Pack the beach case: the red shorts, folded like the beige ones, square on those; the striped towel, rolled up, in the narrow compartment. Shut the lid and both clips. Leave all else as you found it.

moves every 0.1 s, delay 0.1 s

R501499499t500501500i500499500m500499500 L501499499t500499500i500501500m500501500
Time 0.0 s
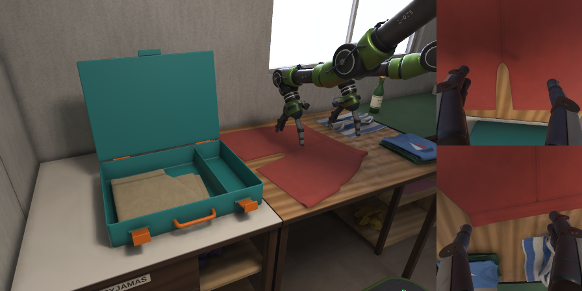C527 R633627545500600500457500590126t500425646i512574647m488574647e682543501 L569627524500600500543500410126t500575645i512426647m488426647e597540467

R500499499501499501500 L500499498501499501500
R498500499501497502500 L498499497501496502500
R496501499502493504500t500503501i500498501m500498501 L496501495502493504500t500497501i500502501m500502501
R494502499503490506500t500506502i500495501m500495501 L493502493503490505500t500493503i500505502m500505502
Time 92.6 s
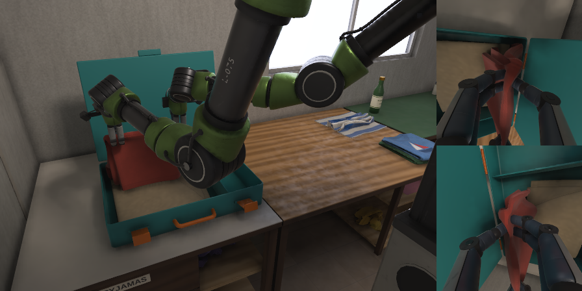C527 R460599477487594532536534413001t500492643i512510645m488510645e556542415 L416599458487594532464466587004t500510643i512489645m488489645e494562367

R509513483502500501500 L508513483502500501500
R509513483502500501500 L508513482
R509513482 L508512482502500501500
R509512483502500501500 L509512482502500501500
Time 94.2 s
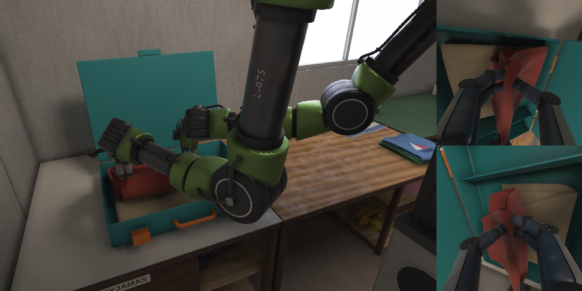C527 R469614457484591537535541416000t500492643i512509645m488510645e567553405 L424614438484591538465459584004t500510643i512489645m488489645e509567352

L501499500500500500500
hold
hold
hold
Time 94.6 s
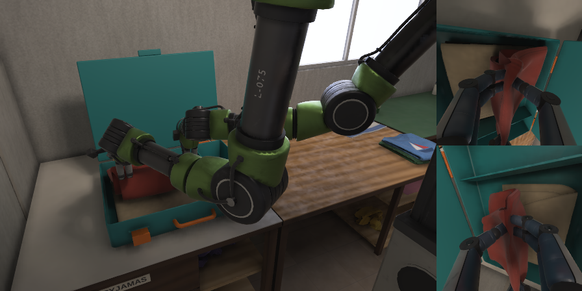C527 R469614457484591538535541416000t500492643i512509645m488510645e567553404 L424614438484591538465459584004t500510643i512489645m488489645e510567352

L501499498
R503500498 L502500497
R504502495 L503502494501500500500
R505505491501500501500 L504504491
R506508488502500501500 L506507488502500501500
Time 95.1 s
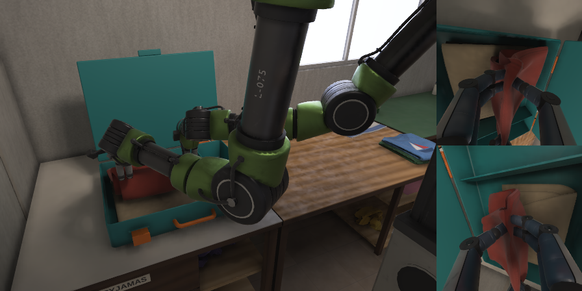C527 R469614457484591538535541416001t500492643i512509645m488510645e568553404 L424615438484591538465459584004t500510643i512489645m488489645e510567351

R508510485502500501500 L507510485502500501500
R510513482503500501500 L509512482503500501500
R510513481503500501500 L509513480503500501500
R510514480503500501500 L510513480503500502500
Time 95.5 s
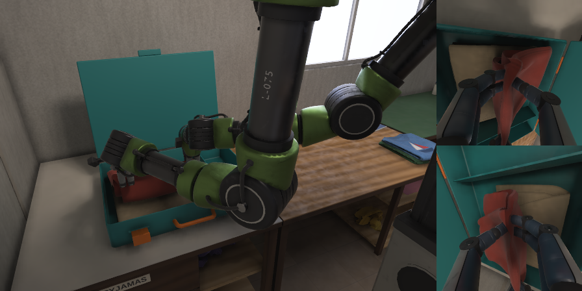C527 R471618452483590540535543417000t500492643i512509645m488510645e570555402 L426618433484590540465457583004t500510643i512489645m488489645e514567349

R510513480503500501500 L509513480503500502500
R510513480503500502500 L509513480503500502500
R509511482503500502500 L508511482503499501500
R508510485503500501500 L508510484503499501500
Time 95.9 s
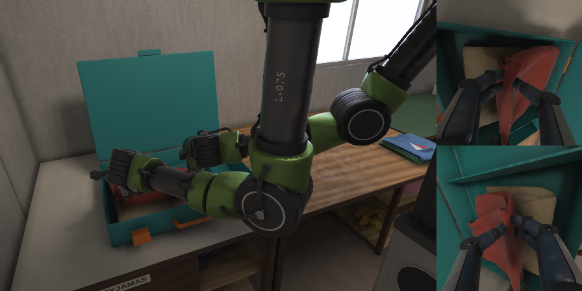C527 R474623445482588543534547418000t500492643i512509645m488510645e573557399 L429623426482588543467453582004t500510643i512489645m488489645e519567345

R507508488 L506507488
R505505491502500501500 L505505491502500501500
R504502495 L503502495
hold
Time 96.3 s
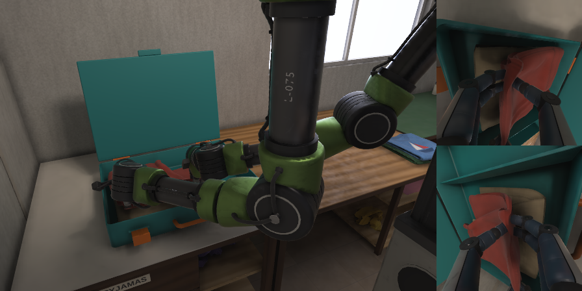C527 R476626441481587546534550420000t500492643i512509645m488510645e574557397 L431626422481587546467450580004t500510643i512489645m488489645e523567343

R502499499
hold
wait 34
R504499497499500499500 L503498496
R506498493 L506497492499500499500
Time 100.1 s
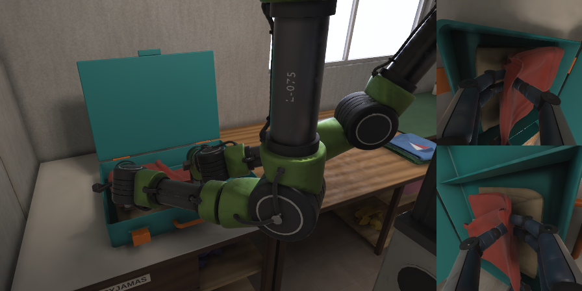C527 R476626440480586546533550420000t500492643i512509645m488510645e575558396 L432627421480587546467450580004t500510643i512489645m488489645e524567343

R509496489497500499500 L508496488497500499500
R510495487496500499500t500515492i500487494m500486494 L509495488496500499500
R508496491496500499500t500512495i500489496m500489496 L507496491496500499500
R504497495496500498500t500511495i500491496m500490496 L503497496496500498500i500515494m500514494
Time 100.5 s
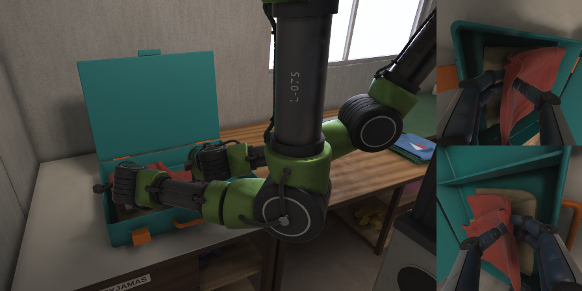C527 R478626437482588544534547419001t500492643i512509645m488510645e577559396 L434626418481588544466452581004t500510643i512489645m488489645e526567342

R502498499496500498500t500507497i500494497m500493497 L501498499496500498500t500488495i500511496m500510496
R500498500496500498500t500497501i500501500m500501500 L500498500496500498500t500499500i500501500m500501500
R501498500497500499500t500491502i500507501m500506501 L501497500497500498500t500507502i500495501m500495501
R501498500497500499500t500490502m500506501 L501497499497500499500t500510502i500493501m500492501
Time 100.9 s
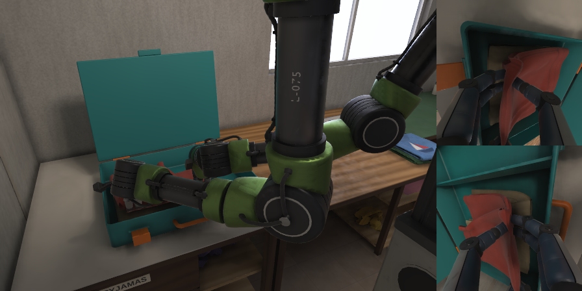C527 R479625436484591539535543417003t500491643i512511646m488511646e578559396 L434626417483590539465457583005t500511643i512488646m488489645e526567342

R502497499497500499500t500489502i500509501m500508501 L502496499497500499500t500511502i500492501m500491501
R502497499497500499500t500495501i500505500m500505500 L502497499497500499500t500507501m500493500
R502496498497500499500t500495500i500506500m500506500 L502497499497500499500t500505500i500495500m500495500
R502497498497500499500 L502497498497500499500t500503500i500496500m500496500
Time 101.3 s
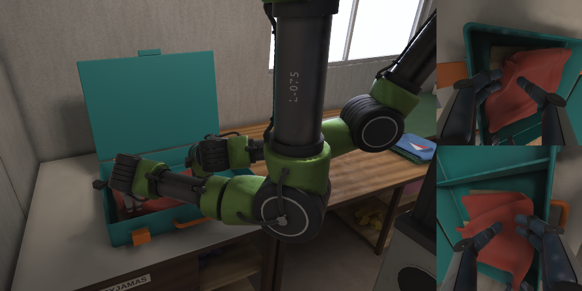C527 R479625436485592536535539415022t500480646i512519647m488519647e578559396 L434625417485592536465461585025t500522646i512480647m488479647e525567342

R502496498497500499500t500495500i500505500m500505500 L502496498t500503500i500496500m500497500
R502496497 L502495497498500499500t500504500i500496500m500497500
R503495496498500499500t500495500i500505500m500505500 L503494496498500499500t500504500i500496500m500496500
R504494494 L504494494t500504500i500497500
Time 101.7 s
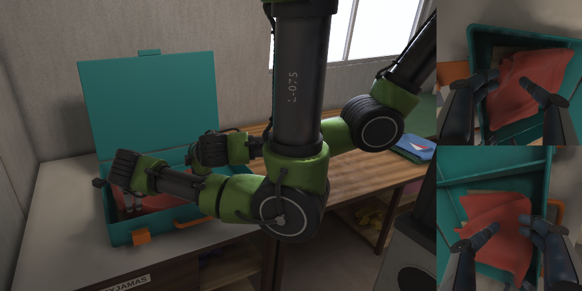C527 R480624435486593533536536414032t500475646i512524646m488524647e578559397 L435624416486593533464464586034t500526646i512475647m488475647e525567342

R505492492t500495500i500505500m500505500 L505492492t500504500i500496500m500496500
R505490490 L506490491i500496500m500496500
R506489489499500500500t500495500i500505500m500505500 L506489489499500500500t500505500i500495500m500495500
R506487488498500500500 L507488487498500499500t500503500
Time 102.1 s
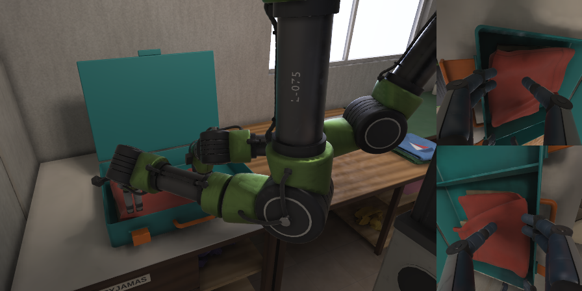C527 R481621433487594532536534413042t500470646i512529647m488529647e580560396 L436621414487594532464465587043t500531646i512471647m488470647e526567342

R508486486497500499500t500496500i500504500m500504500 L508487485496500498500t500503500i500497500m500497500
R509485485495500498500t500496500i500504500m500504500 L508484485495500498500t500503500i500497500m500497500
R507482487493500497500 L507481487493500497500
R505479491491500496500 L505479491492500497500
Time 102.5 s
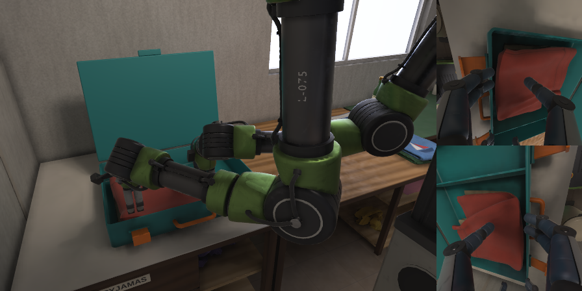C527 R483617428488595529537531412051t500465646i512534647m488534647e582561395 L438617409488595528463469588051t500535646i512467647m488467647e529566341

R502477497490500496500 L502477497490500496500
R500476501490500496500 L500476501490500496500
R499475504491500496500 L499475505490500496500
R499476506492500496500 L499476505492500497500
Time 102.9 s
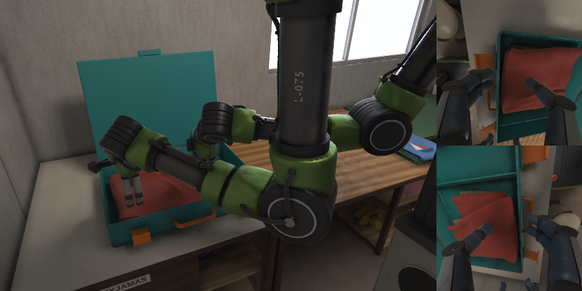C527 R484609426492598518538519409054t500464645i512535647m488535647e581561396 L439610407493598518462481591053t500536646i512466647m488465647e526567342

R499479505493500497500 L499479505493500497500
R500484504495500498500 L500484504495500498500
R500491502 L500490503
L501495501
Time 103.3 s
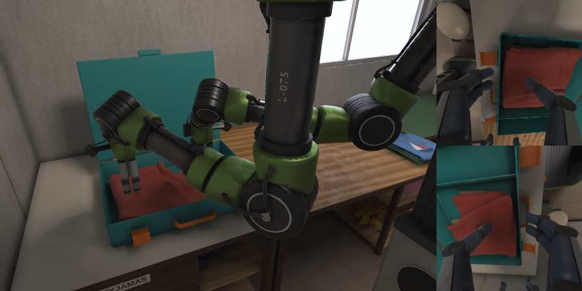C527 R483602428496600509538510408054t500464645i512535647m488535647e578559398 L438603409496600509462490592053t500536646i512465647m488465647e520567345

R501498500
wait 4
R500500500 L501500500
hold
R500500500
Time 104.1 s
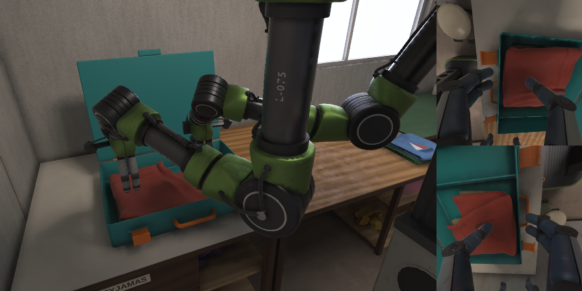C527 R483601428497600508538509408054t500464645i512535647m488535647e577559399 L438602409497600508462491592053t500536646i512465647m488465647e519567345

hold
hold
R503499503 L501499503
R505498507 L500500508t500499500i500501500m500501500
R507498512500501500500 L498501514500501500500t500496499i500504499m500503499
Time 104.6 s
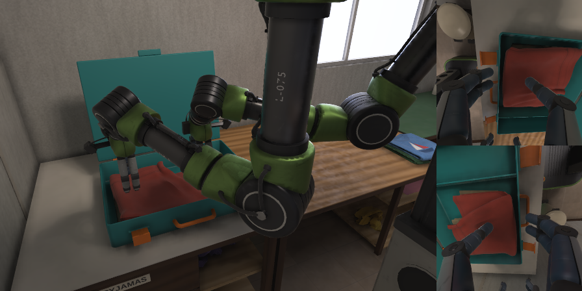C527 R483602428497600508538509408054t500464645i512535647m488535647e577559399 L438602409497600508462491592053t500536646i512465647m488465647e519567345

R509497515499501500500 L497502519t500497500i500503500m500503500
R511496519 L495503525t500493499i500506499m500505499
R512496524499501500500t500501500i500499500m500499500 L494504530501501501500t500498500i500503500m500502500
R514495528 L493506534501502501500t500496500i500503500m500503500
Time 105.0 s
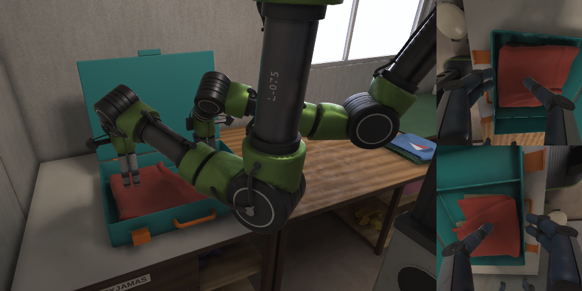C527 R485601433497600507538508408054t500464645i512535647m488535647e578559400 L436603415497600508462491592046t500532645i512469646m488468646e515567348

R516494532499501500500 L493507537t500490498i500508499m500508499
R517494533499501500500 L492508539500502501500t500497500i500503500m500504500
R516494534499502500500t500501500m500499500 L492508539t500497500i500503500m500503500
R516494533 L493509537501502501500t500490498i500508498m500508499
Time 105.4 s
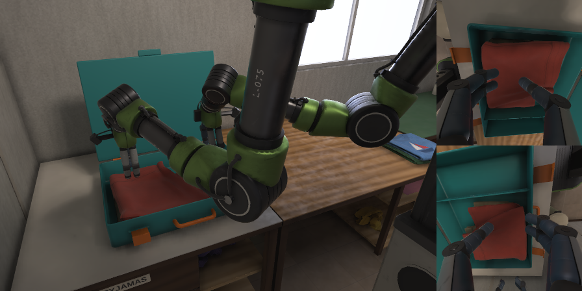C527 R490599444497600506537507407053t500464646i512535647m488535647e581560404 L433606428496600509464491593032t500524644i512475646m488474646e508567354

R515493533499502500500i500499500 L493510535t500497501i500504501m500503501
R516493534 L493512535501502500500i500502501m500503501
R516492536499501499500 L493513536500502500500t500498500i500502500m500502500
R517492540499501499500 L492516539t500499500i500502500m500502500
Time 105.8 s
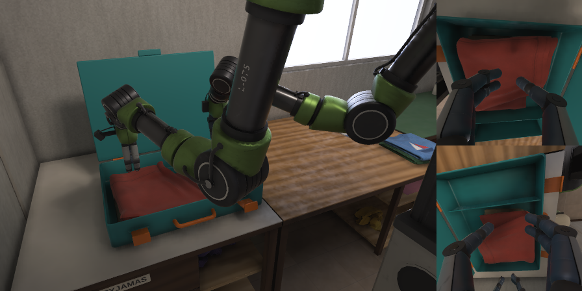C527 R495597456497600505535505406052t500465646i512534647m488534647e582560407 L430610441496600509466490594025t500521645i512479646m488478646e501565361

R517491542498501499500t500501500m500499500 L491519541499501500500t500496499i500504499m500503499
R518491544498502499500i500499500 L491522541499501500500t500490497i500509498m500508498
R517491544 L492524539499502500500t500497501i500504501m500504501
R516491542498502500500t500501500 L493526534i500502501
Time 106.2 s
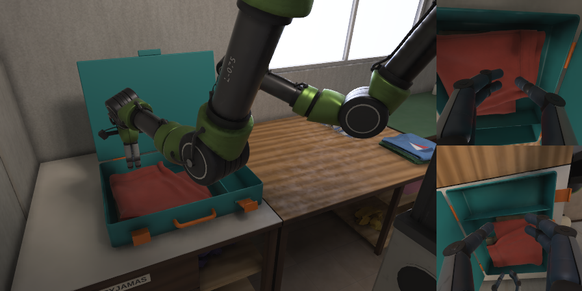C527 R500595471499600502533503406051t500465646i512534647m488534647e582559413 L427616456497600507468492594016t500516644i512484645m488482645e494561372

R515492538498502499500m500499500 L495527528499502500500t500503502i500498501m500499501
R514494532t500504499i500497499m500496499 L497528518t500495499i500504499m500504499
R512497527t500501500i500499500m500499500 L499529510t500499500i500501500m500502500
R510499521500501500500t500504500i500497500m500497500 L501528503t500496499i500503499m500504499
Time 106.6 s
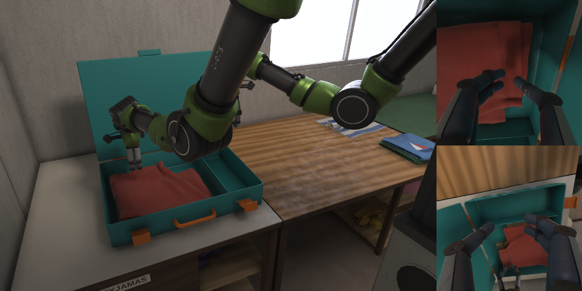C527 R505592485500600500531500405048t500467645i512533646m488532647e580556420 L424627466497600506470494595013t500515645i512486646m488484646e487555382

R508499516t500499500i500500501m500501500 L502524501t500502501i500499501m500500501
R505499510t500499500 L502519500
R503499505500501500500m500501500 L501514500
L501508499
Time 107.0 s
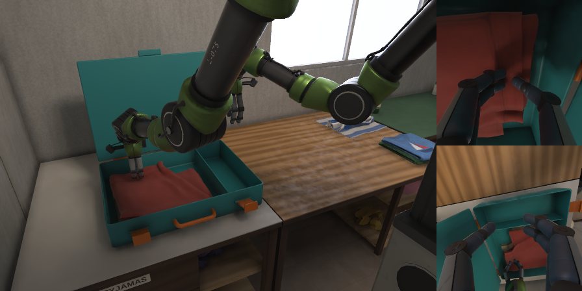C527 R508592491500600500530500405047t500468645i512532647m488531647e580555423 L424636467497600506470494595010t500514645i512486647m488486647e484553385

hold
Lt500502501
hold
Lt500502501m500499500
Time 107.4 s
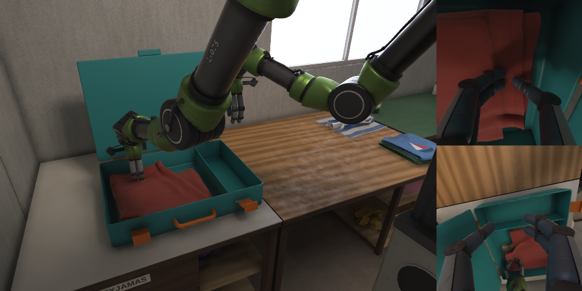C527 R508592492500600500530500405047t500467645i512532647m488532647e580555423 L424637468497600506470493595010t500514645i512486647m488486647e484552386

hold
Lt500503501i500499500
L501502499
L501502501
L500502502
L500502504
L500502505t500504500
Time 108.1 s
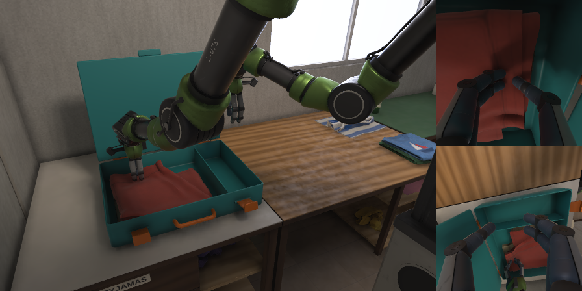C527 R508592492500600500530500405047t500467645i512532647m488532647e580555423 L424638468497600506470493595011t500514645i512486646m488486646e483552386

L499501506t500504501
L499501506t500505501
hold
L501501503t500499500i500502500m500502500
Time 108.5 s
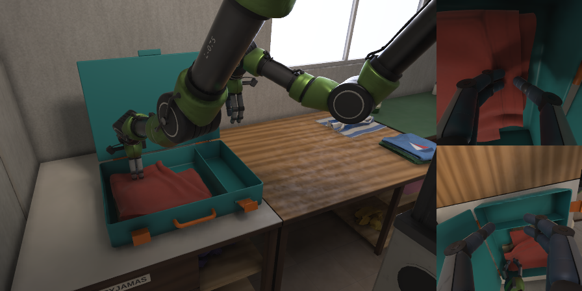C527 R508592492500600500530500405047t500467645i512532647m488532647e580555423 L423637470497600506470494595014t500516645i512485646m488485647e482550388

Lt500494498i500505498m500506498
Lt500490496i500509497m500509497
L501502500t500490496i500509497m500509497
Lt500494498i500506498
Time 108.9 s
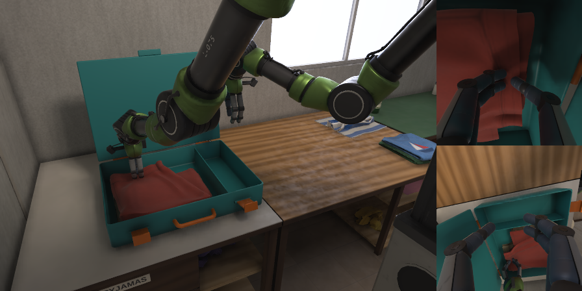C527 R508592492500600500530500405047t500467645i512532647m488532647e580555423 L423638471497600506470494595004t500509643i512489645m488488645e481549389

Lt500499500i500502500m500504499
Lt500502502i500499501m500502500
Lt500504503i500498502m500500501
L502496499t500504502i500497502
L502490499i500498501
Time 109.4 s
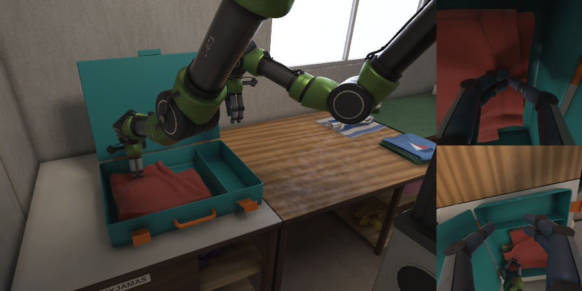C527 R508592492500600500530500405047t500467645i512532647m488532647e580555423 L423638471497600506470493595000t500508643i512491645m488490645e481549389

L502482498t500503501i500498501m500500501
L502474498t500504501i500497501m500498501
L505470497500501500500t500507501i500494501m500494500
L508469496499502500500t500504501i500497501m500497500
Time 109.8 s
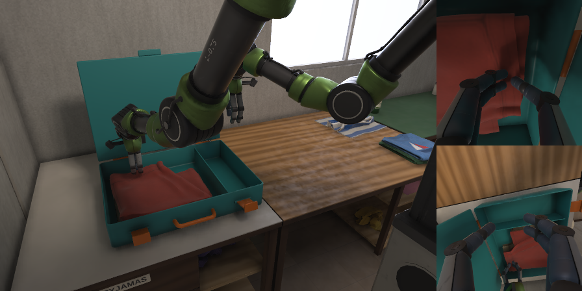C527 R508592492500600500530500405047t500467645i512532647m488532647e580555423 L423632470497600506470493595006t500512645i512489646m488488646e483551387

L513467495499503500500t500507500i500493500m500493500
L517463494498503500500t500502500i500498500m500498500
L523461492498503499500t500507500i500493500m500493500
L525459492498503499500t500502500i500498500m500498500
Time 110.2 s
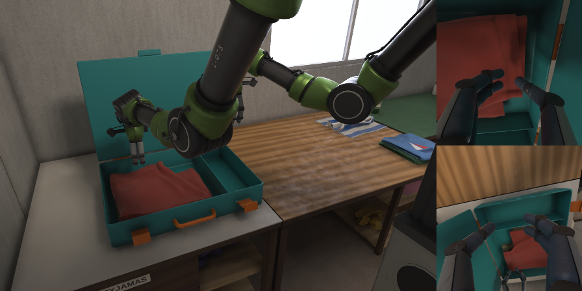C527 R508592492500600500530500405047t500467645i512532647m488532647e580555423 L427620469497600505473494596018t500518645i512483646m488483646e488555383

L528462493498503499500t500507500i500493500m500493500
L529464495498504499500t500502500i500498500m500498500
L533467497498506499500t500506500i500493500m500494500
L537468500498508499500t500502500i500498500m500498500
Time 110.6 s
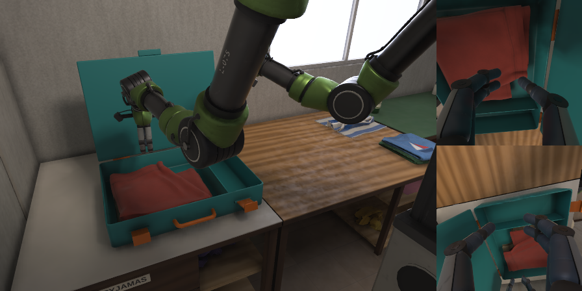C527 R508592492500600500530500405047t500467645i512532647m488532647e580555423 L437607467498600503477497597029t500524645i512478647m488478646e493558379

L541470503498508499500t500506500i500494500m500494500
L545472505498508499500t500502500i500498500m500498500
L544476505499508499500t500505500i500495500m500495500
L540481505499507499500t500502500i500498500m500498500
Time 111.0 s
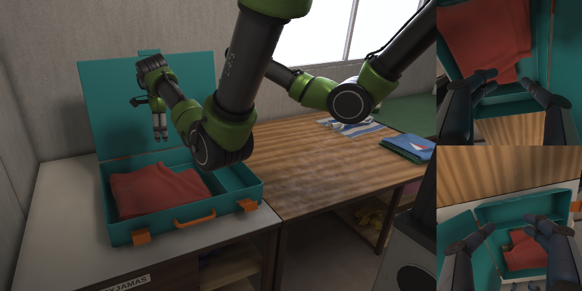C527 R508592492500600500530500405047t500467645i512532647m488532647e580555423 L451597468499600501487499599038t500528645i512473647m488473647e497560378

L532486505499505499500t500504500i500496500m500496500
L525490504499504500500t500502500
L515494502
L508497501
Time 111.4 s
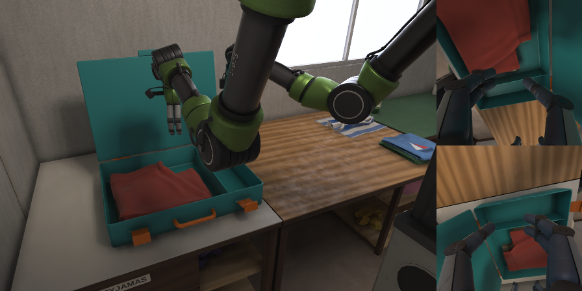C527 R508592492500600500530500405047t500467645i512532647m488532647e580555423 L462592470500600500494500600045t500532645i512469647m488469647e501561378

hold
hold
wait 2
B500497500
B499492501
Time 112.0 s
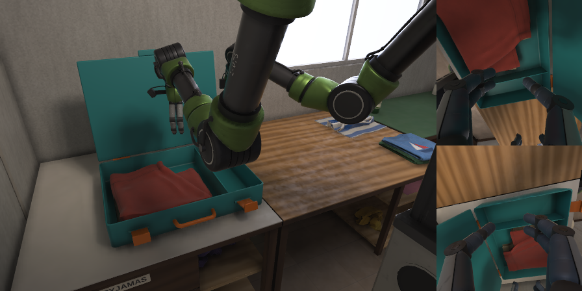C527 R508592492500600500530500405047t500467645i512532647m488532647e580555423 L463592470500600500494500600046t500532645i512469647m488469647e502561378

B498487502
B498482502
B497477502
B497472502
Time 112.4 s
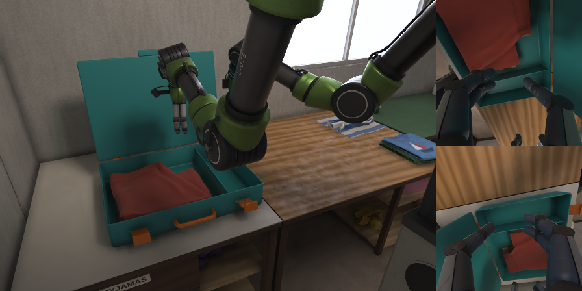C527 R512592493500600500530500405047t500467645i512532647m488532647e584555425 L467592471500600500494500600046t500532645i512469647m488469647e506561379

B496468503
B496464504
B495459505
B495455505
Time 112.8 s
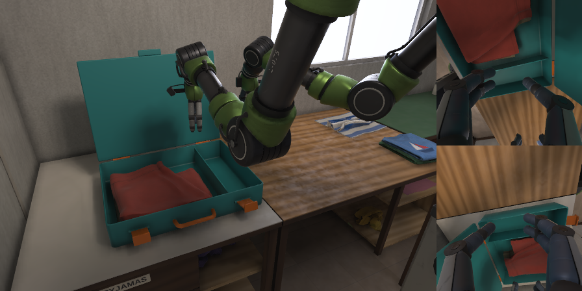C527 R523592497500600500531500405047t500467645i512532647m488532647e596555429 L479592475500600500493500600046t500532645i512469647m488469647e518561383

B494451505
R503499500 B493448505
B493444505
L502499499 B493441506
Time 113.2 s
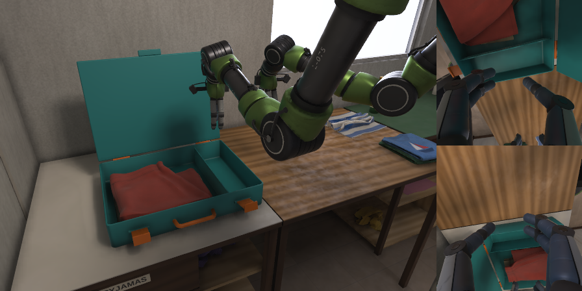C527 R541592503500600500532500405047t500467645i512532647m488532647e615555436 L496592480500600500491500600046t500532645i512469647m488469647e537561389

B493438506
B492435507
B492432507
B492430507
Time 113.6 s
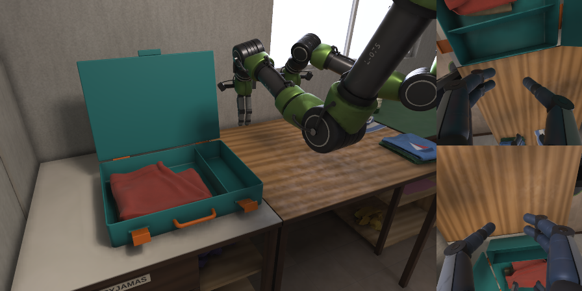C527 R563592511500600500534500406047t500467645i512532647m488532647e638555446 L519592487500600500489500599046t500532645i512469647m488469647e562561397

B492429507
B491427507
B491426508
B491425508
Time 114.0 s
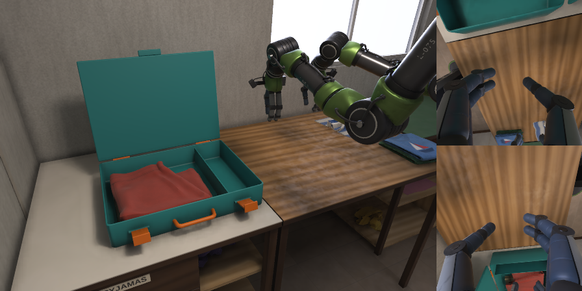C527 R589592521500600500536500407047t500467645i512532647m488532647e665555457 L545592496500600500487500599046t500532645i512469647m488469647e590561407

B492424508
B491423507
B491424508
B491425508
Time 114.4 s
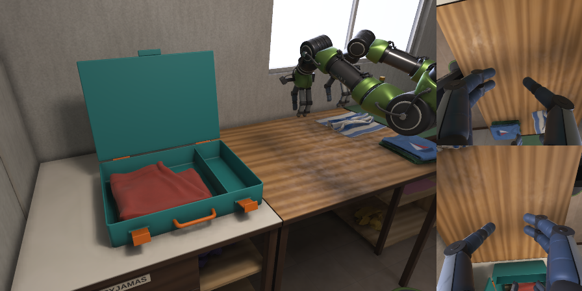C527 R615592532500600500538500408047t500467645i512532647m488532647e693555470 L573592506500600500485500599046t500532645i512469647m488469647e619561418

B492425508
B491426507
B491428507
B492430507
